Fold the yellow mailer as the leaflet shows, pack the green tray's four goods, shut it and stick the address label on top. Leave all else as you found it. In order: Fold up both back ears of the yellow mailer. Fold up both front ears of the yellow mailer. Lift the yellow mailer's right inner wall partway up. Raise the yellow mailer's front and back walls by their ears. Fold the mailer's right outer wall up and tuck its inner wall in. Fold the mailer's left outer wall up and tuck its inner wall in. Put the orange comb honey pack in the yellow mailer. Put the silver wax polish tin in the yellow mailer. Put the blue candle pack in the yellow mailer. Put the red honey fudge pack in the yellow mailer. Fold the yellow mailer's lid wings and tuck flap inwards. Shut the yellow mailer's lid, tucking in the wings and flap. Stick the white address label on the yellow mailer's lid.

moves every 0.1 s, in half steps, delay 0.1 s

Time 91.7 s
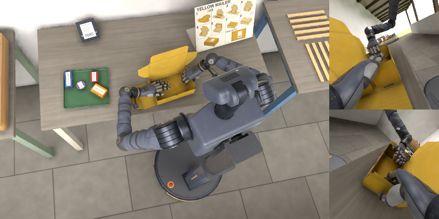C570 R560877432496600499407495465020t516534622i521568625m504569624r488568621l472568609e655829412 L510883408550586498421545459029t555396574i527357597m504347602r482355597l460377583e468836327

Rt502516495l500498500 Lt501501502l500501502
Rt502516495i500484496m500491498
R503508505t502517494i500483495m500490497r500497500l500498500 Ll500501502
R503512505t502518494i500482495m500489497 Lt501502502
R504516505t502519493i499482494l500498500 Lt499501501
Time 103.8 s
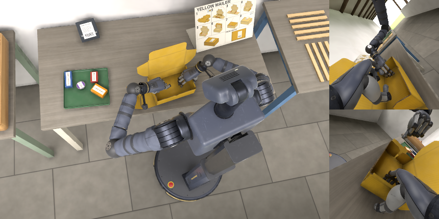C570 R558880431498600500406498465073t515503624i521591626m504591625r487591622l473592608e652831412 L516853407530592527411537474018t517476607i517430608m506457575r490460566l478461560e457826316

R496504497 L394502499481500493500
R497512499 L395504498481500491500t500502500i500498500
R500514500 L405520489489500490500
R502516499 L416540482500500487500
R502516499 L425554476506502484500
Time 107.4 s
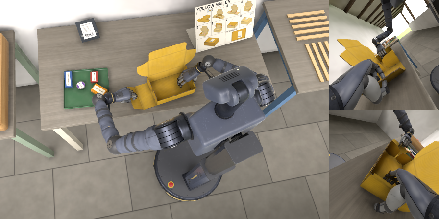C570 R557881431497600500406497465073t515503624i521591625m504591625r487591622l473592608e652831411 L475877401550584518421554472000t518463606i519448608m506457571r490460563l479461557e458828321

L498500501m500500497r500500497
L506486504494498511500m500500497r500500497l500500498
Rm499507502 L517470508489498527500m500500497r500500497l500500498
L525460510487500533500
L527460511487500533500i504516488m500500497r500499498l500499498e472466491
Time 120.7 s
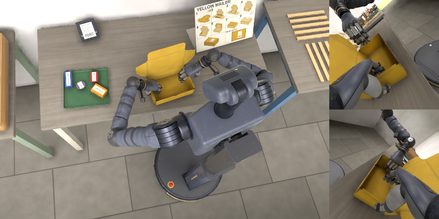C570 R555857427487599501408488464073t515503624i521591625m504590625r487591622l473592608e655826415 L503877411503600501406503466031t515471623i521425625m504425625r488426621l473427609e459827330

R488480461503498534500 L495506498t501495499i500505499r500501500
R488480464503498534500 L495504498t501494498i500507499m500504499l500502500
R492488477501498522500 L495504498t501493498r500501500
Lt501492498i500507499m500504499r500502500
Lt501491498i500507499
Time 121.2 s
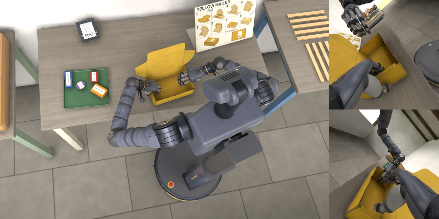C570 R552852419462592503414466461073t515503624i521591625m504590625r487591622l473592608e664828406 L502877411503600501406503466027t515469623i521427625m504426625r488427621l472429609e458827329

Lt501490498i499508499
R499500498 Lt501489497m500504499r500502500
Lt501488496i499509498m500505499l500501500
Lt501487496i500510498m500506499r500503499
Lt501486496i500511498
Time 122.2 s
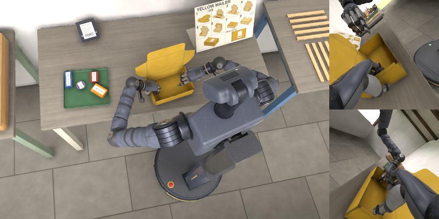C570 R551852418462592503414466461068t515492624i516601625m505550598r487553604l476558609e663828406 L502877411503600501406503466023t515467623i521429625m504428625r487429621l472430609e458827329

Rm501496488r501494477l501492461
Rm500498493l500502485
Rm500500495r500500498l500502496
R492502497501500502500t501512502i500493502r500500496l500501497 Lt502479492i500514497m500507498r500502500l500501500
R475502490505500502500t501516501i500488502 Lt503476490i500516496m500508498
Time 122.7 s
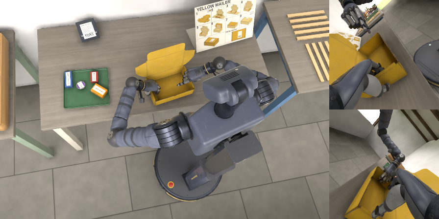C570 R551852418462592503414466461072t515488623i515606624m506544575r490540569l478539562e663828406 L502877411503600501406503466023t515467623i521429625m504428625r487429621l472430609e458827329

R463502482508500503500t500515498i500487501 Lt503475490m500508498r500503500l500502500
R458502480509500505500t500510493i500488495 Lt502478491i499517495m500509497r500504499
R458502480511500504500t500511486i500489489 L500500500i499518495r500504499l501502500
R459502479511500504500t501510485i501488483 L500504500t501482493m501510497r501505499
R459502479509500505500t501511489i501490487 L500506500
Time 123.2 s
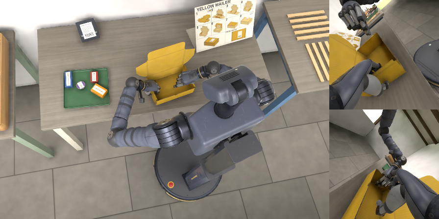C570 R541853414459591510415466459037t516512614i515583618m506544575r490540566l478539559e656833405 L502878411503600501406503466015t516461621i521431625m504431625r487431621l472433609e458827329

R458502482509500505500t501512494i501490493 L499508498
R458502482508500503500t501509498i501490498 L497512499
R460502481510500502500t501510500i502488500 L497514499
R460504481511500504500i501495500e460526481 L499516498
R458504482509500505500i500495500 L499518498
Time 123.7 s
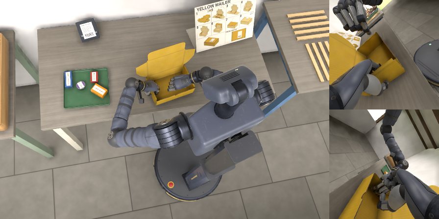C570 R530853409456588518416468456013t517527607i518566608m506544575r490540566l478539559e646839402 L501879411503600501406503466010t516459621i521434625m505434624r488434621l473433609e459827329

R458504482508500503500t500500499i500499500 L497518499i499513496m500504499r500502500
R458502482508500503500t500499498i501493498m500500498r500501498l501500499 Lt502483493i499513496m500505499r500502500l500502500
R458502482509500505500t500501500i500498500m500500499r500501500l501500500
R458504482511500504500t500502499i500496499r500500499 Li499513496r500503500
R459504484511500504500t501509497i501493497m500500498r500500497l500500498
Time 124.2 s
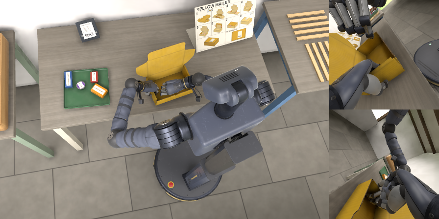C570 R518854404453585525418468453007t517530606i518561607m506544573r490540566l479539559e635845398 L501879411504600501406504466006t516458621i521437624m505436623r488436621l473435609e459827329

R459504484509500505500t500501501i500501501m500500501r500500501l500500501
R459508484506500504500r500500501 Lr500503499l500501500
R459512484505500502500
R460516486t500498500
R461520487
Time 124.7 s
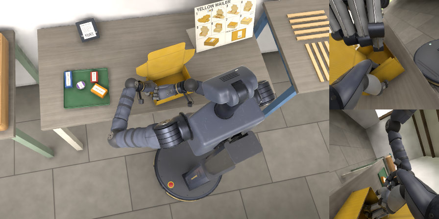C570 R507856399451581531418470451006t517532607i518562608m506544574r490540566l479539560e625848393 L501880411503600501406504466005t516458621i521437624m505437623r488437621l473436609e459827329

R469518490
hold
hold
R501500502 Lr500503499
hold
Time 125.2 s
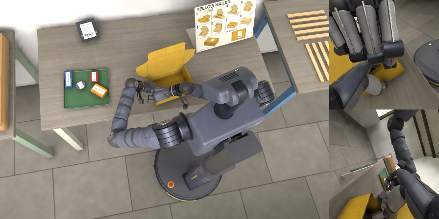C570 R502859397451581531418470451007t518531606i518562608m506544574r490540566l479539560e620849391 L501880411504600501406504466005t516458621i521438624m505437623r488437621l473436609e459827329

hold
hold
R501500502
hold
R501500502
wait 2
R499520503 L500514500
R498536501 L500516500
R498536501e505504487 L500518500
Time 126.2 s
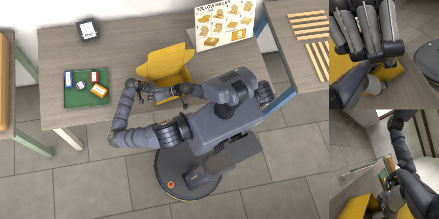C570 R502860397451581531418470451007t518531606i518562608m506544574r490540566l479539560e620849391 L501880411504600501406504466005t516458621i521438624m505437623r488437620l473436609e459827329

R499526503 L500518500t502485494r500503499
R502528504 L502518499
R500534504t502499502
R500532504 Lt502484493m500503499l500501500
Rt505495505
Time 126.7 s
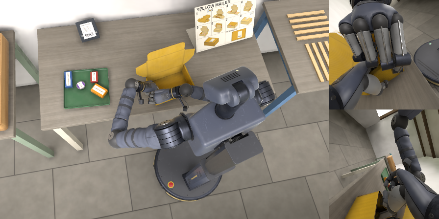C570 R502865397450581532419469451002t514536602i518562608m506544574r490540566l479539560e622849389 L501880410503600502406504465004t515458621i521439624m505438623r488439620l473436609e459827329

Rt506493507 L501516502498500501500
Rt507491508
Rt507490509 Lt502483494
R497526504t508489509
R500532504t509489508
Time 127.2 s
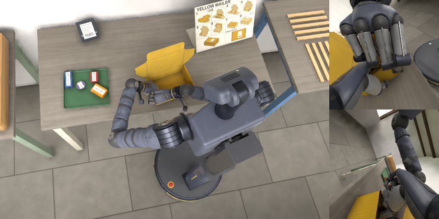C570 R502865397450581532419469451002t515536602i518562608m506544574r490540566l479539560e622849389 L501880410503600502406503465004t515458621i521439624m505438623r488439620l473437609e459828329

R500542504t509488508
R503548505t510488509
R503550505t511486510 Lt503483492
R503550505t512484510
R502552504t512482511
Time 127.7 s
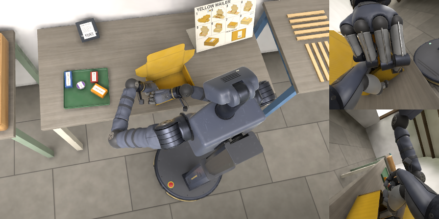C570 R503866397450580532419469451000t515537602i518562608m506544574r490540566l479539560e622849390 L501880410503600502406503465004t515458622i521439624m505438623r488439620l473437609e459827329

Rt513481511
Rt513479511
Rt513478511
Rt513478510
R502554504t513478510
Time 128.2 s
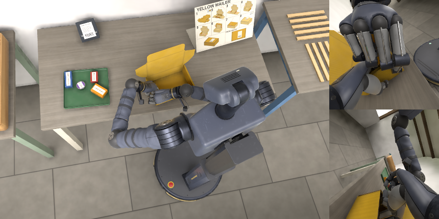C570 R503865397449580532419469451002t515536602i518562608m506544574r490540566l479539560e622849390 L501881410503600502406503465004t515458622i521439624m505438623r488439620l473437609e459828329

Rt513479509
Rt512479509 L495504504
hold
Rt512480509 Lt503483493i500512496m500504499r500503499l500501500
Rt512481508
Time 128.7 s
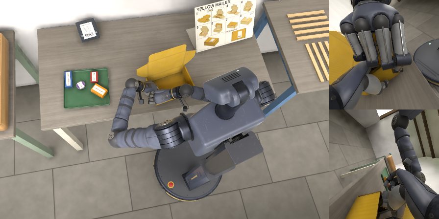C570 R502865397450580532419469451005t514533602i518562608m506544574r490540566l479539560e622849389 L501880410503600501406503466004t515458621i521439624m505438623r488438620l473437609e459828329

Rt511484506 L495504504
hold
Rt511487505 Lt502482492i499513495m500505498l500501500
hold
Rt510489504
Rt510488504 Lt501491496i500507498m500503499r500502499
R502546504 Lt501500500i501500500m501500500r501500500l500499500
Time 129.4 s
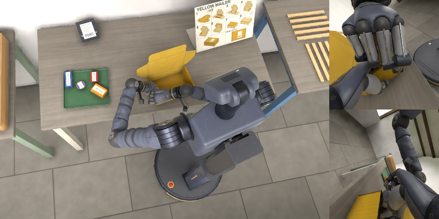C570 R503866397450580532419469451003t514535600i518562608m506544574r490540566l479539560e622849389 L501880410503600501406503466004t515457622i521438624m504438624r487438620l472438610e459827329

R502542504 Lt500502500i500498500m500498500r500498500l500498500
R502540504 Lt500503500i500497500m500497500r500497500l500497500
R501528502 Lt500503500i500497500m500496500r499496500l500496500
R501508502t511488506 Lt500512501i500492500m500492500r500492501l501491500
R501488502t510489505 L499486503t500517502i500490501m500491501r500491501l501490500
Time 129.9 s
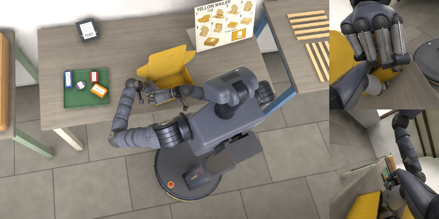C570 R503865397451581532418470451005t516533601i518562608m506544574r490540566l479539560e622849390 L500881411503600501406503465012t515462622i522434624m505434624r487434620l473434610e459828329

R503472501 L504458498t499515502i500493501m499494501l500491500
R524462509495502498500t504481503i498512499 L505436497t499510501
R560460525486504489500t495485507i497521506 L503428496
R584466538479504483500t493487514i497525517 L501426497r500499500
R590468542476502482500t491488517i499514516e553478542 L501424502
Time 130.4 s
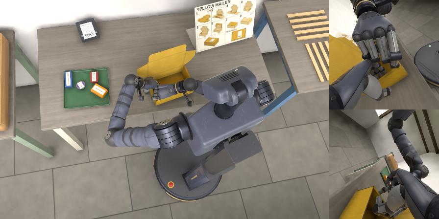C570 R511857401457586526416472454034t523512610i516578613m506544574r490540566l479539560e624848394 L501866410503600501406503465038t515479624i522426625m504427625r487426621l473424610e456824329

R594470540478504482500t497493512 L501442502
R596472535481510483500t497496505i500502502 L500474500
R596478530483514483500t500500501 L498490490500492500500t501509500i499492500m500491500r500491500l500492500
R599484527489516485500i500502500 L491488476498478501500t501518500i499483500m500483500r500485501l500487499
R600486526492518488500t499500500 L487482467498468501500r500485500l500488499
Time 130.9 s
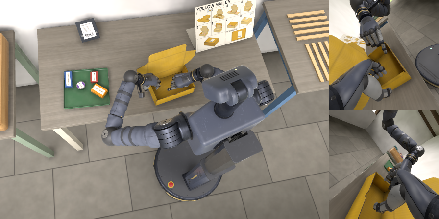C570 R538850410472595513409477466049t516503625i515590626m506544574r490540566l479539560e641841402 L500856409502600501408503461047t515484624i521421625m504421625r487421622l473419610e453820329

R601488523490520489500e590464484 L488480464498464501500
R601488523490520489500e590458480 L488480464498464501500
R600488524492520488500 L486480465498464501500l500498499
R600488524492520488500 L486480465498464501500
R600488524490520489500 L486480465499464503500
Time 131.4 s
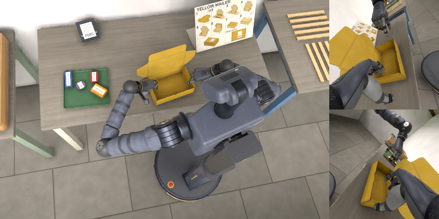C570 R566846416483598509402485486049t515503625i515590626m506544574r490540566l479539560e666830399 L497850399501600500426501432073t515498624i521409625m504410625r487409621l473410609e448814314

R600488524491520491500e591412473 L487480462499464503500
R600490524493520490500e583406465 L487478462498464501500
R600488524492518488500e572406460 L490484474498472501500
R595488524492518488500e553432449 L495494489
R594490527493518490500e532472432 L499500498
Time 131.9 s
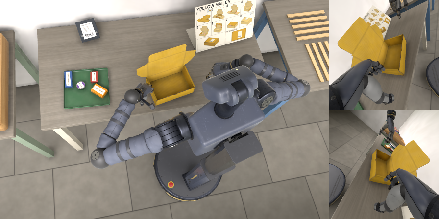C570 R593843422494600503400494505049t515503625i515590626m506544574r490540566l479539560e690806390 L493845391500600499449499414073t515498624i521409625m504410625r487409621l473411609e445804301

R599490527490520489500e515502424 L500500500500500500500
R584490520493516490500e507508439
R544496510497508495500
hold
hold
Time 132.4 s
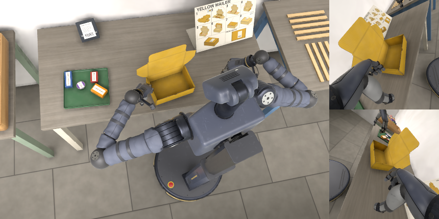C570 R612840427500600498401500517049t515503625i515590626m506544574r490540566l479539560e695803375 L493844391500600500450499414073t515498624i521409625m504410625r487409621l473411609e445804300

hold
hold
hold
R501500497 L501500497
L501500497
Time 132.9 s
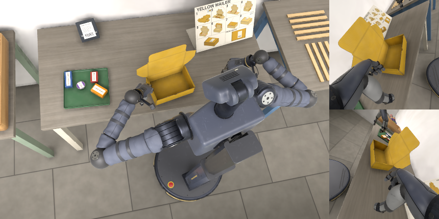C570 R612841427501600498402501517049t515503625i515590626m506544574r490540566l479539560e695803375 L493845391500600500450499414073t515498624i521409625m504410625r487409621l473411609e445804300

hold
hold
L454496497500486500500
L409490494500472500500
L390488492500468500500
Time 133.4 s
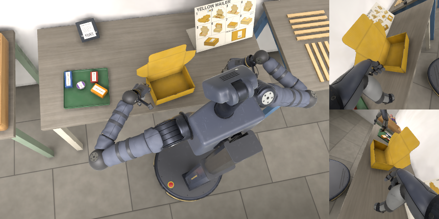C570 R612841427501600498402501517049t515503625i515590626m506544574r490540566l479539560e695803375 L487844390500600499456499410073t515498624i521409625m504410625r487409621l473411609e444801298

L390490492500468500500
L390488492500468500500
L393488493500470500500
L393488493500470500500
L391490494500468500500
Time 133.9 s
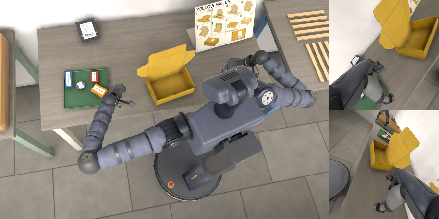C570 R612841427501600498402501517049t515503625i515590626m506544574r490540566l479539560e695803375 L457841388500600499484499401073t515498624i521409625m504410625r487409621l473411609e440770290

L390490492501468502500
L392488491501468502500
L392488491500468500500
L393490493500468500500
L391490494500468500500
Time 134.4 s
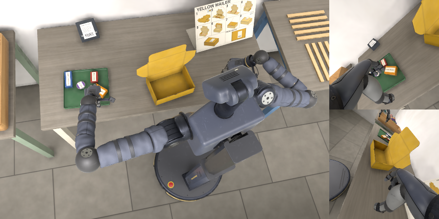C570 R612841427501600498402501517049t515503625i515590626m506544574r490540566l479539560e695803375 L427838386501600500514500401073t515498624i521409625m504410625r487409621l473411609e441757290

L391488494500468500500
L393488493499470503500
L400490494499472503500
L438496494500482500500
hold
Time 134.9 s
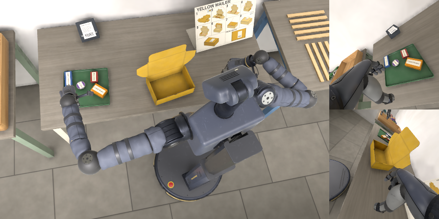C570 R612841427501600498402501517049t515503625i515590626m506544574r490540566l479539560e695803375 L399835384501600500541500409073t515498624i521409625m504410625r487409621l473411609e440771290

hold
L503498501499500503500
hold
hold
L500500500
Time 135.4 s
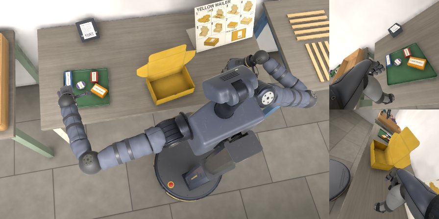C570 R612841427501600498402501517049t515503625i515590626m506544574r490540566l479539560e695803375 L398835384500600500542500409073t515498624i521409625m504410625r487409621l473411609e440774290

hold
B504500500
B516500500
B532500500
B544500500
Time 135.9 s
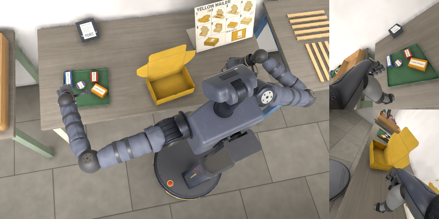C570 R611840430500600499402500517049t515503625i515590626m506544574r490540566l479539560e694803377 L397834387500600501542501409073t515498624i521409625m504410625r487409621l473411609e439774293

B550500500
B550500500
B542500500
B528500500
B512500500
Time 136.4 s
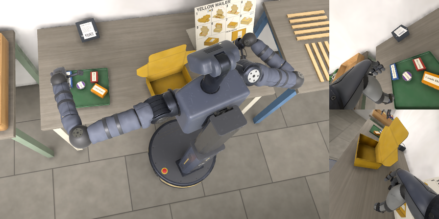C570 R600841454501600498402501517049t515503625i515590626m506544574r490540566l479539560e683803400 L386835412500600499542499409073t515498624i521409625m504410625r487409621l473411609e429774315

hold
hold
hold
hold
hold
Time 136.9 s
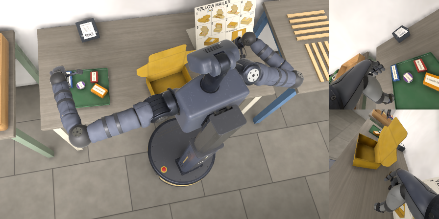C570 R600841454501600499402501517049t515503625i515590626m506544574r490540566l479539560e682803403 L386834412500600500542500409073t515498624i521409625m504410625r487409621l473411609e428774318

R500500500
hold
hold
hold
L520516504500516500500t500502500i500498500m500497500r500498500l499494498
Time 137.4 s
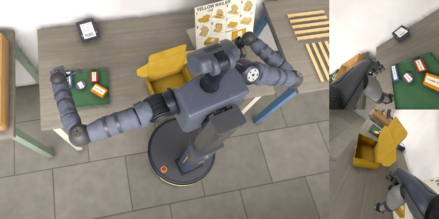C570 R600841454501600498402501517049t515503625i515590626m506544574r490540566l479539560e682803402 L386834412500600500542500409073t515498624i521409625m504410625r487409621l473411609e428774318

L542530505500530500500
L550534503500536500500r500498500
L550532503500538500500
L549534506500536500500
L547536507500536500500
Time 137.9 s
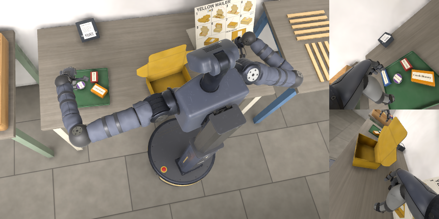C570 R600841454501600498402501517049t515503625i515590626m506544574r490540566l479539560e682803402 L397842413500600500514500401077t515499624i521407625m504407625r487406621l472405607e428774318

L549534506500536500500
L548534504500536500500
L548534504500538500500
L548534504500538500500
L549534506499536498500
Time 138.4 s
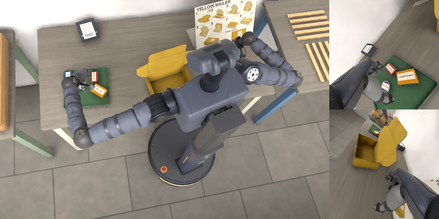C570 R600841455501600498402501517049t515503625i515590626m506544574r490540566l479539560e682803402 L410852414499600500479500402077t515499624i521407625m504407625r487406621l472405607e429786319

L549534506499536498500
L546534505500536500500
L544532504500534500500
L528518503500520500500
L509506500
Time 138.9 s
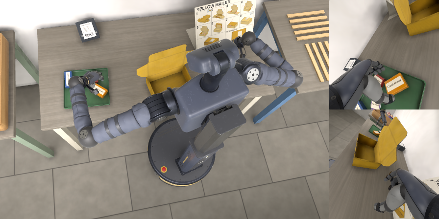C570 R600841455501600498402501517049t515503625i515590626m506544574r490540566l479539560e682803402 L423861416500600500449500414077t515499624i521407625m504407625r487406621l472405607e431798323

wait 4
L498500501
hold
hold
L500534500i500499500m500499500r500499500
L499566498
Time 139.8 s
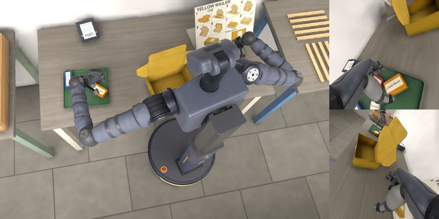C570 R600841455501600498402501517049t515503625i515590626m506544574r490540566l479539560e682803402 L423861416500600500449499414077t515499624i521407625m504407625r487406621l472405607e431799323

L500568500
L500552500
L500544500
L500540500
L500524500
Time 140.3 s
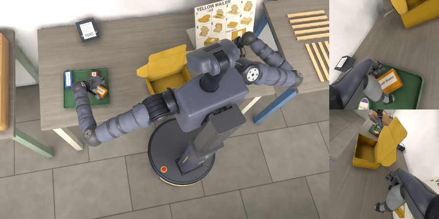C570 R600841455501600498402501517049t515503625i515590626m506544574r490540566l479539560e682803402 L423877416500600499449499414078t515500624i521407625m504406625r487406622l472405607e435808326

hold
hold
Lt500494500i500504500m500505500r500504500l500504501
Lt500493500i500505500r500505500l500504502
Lt500493500i500505500m500505500r500505500
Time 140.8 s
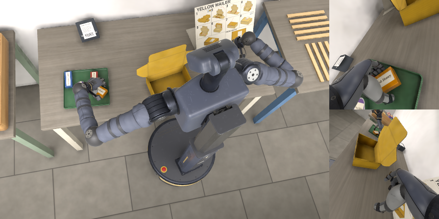C570 R600841455501600498402501517049t515503625i515590626m506544574r490540566l479539560e682803402 L423880416500600500449499414073t515497624i521409625m504409625r487408621l473408608e435810327

Lt499494500i500505500m500505500r500505500l500508501
Lt499494500i500505500m500505500r500505500l500507501
Lt500495500i500505500m500505500r500505500l500506500
Lt500496500i500505500m500505500r500505500l500505500
Lt500496500i500505500m500505500r500505500l500505500
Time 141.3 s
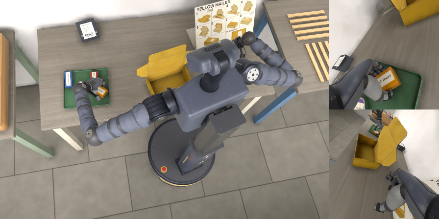C570 R600841455501600498402501517049t515503625i515590626m506544574r490540566l479539560e682803402 L423880416500600500449499414056t515488624i521417625m504416625r487416621l473417609e435810327

Lt500496500i500505500m500505500r500505500l500505500
Lt500499500i500501500m501500500r500505500l500502500
Lt500494500i500501500
Lt500489499i500503500m500501500r500501500
Lt500487499i500505500m500502500
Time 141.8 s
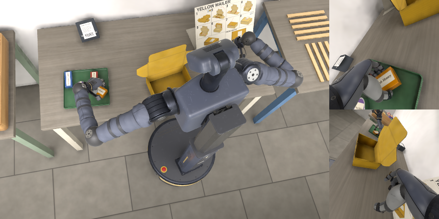C570 R600841455501600498402501517049t515503625i515590626m506544574r490540566l479539560e682803402 L423880416500600500449499414053t515487624i520419625m505419625r487421622l473421609e435810327

Lt500487499i500506500m500504500l500501500
Li500507499l500502500
Ll500501500
hold
L502492499m500503499
L502454499
L507416497
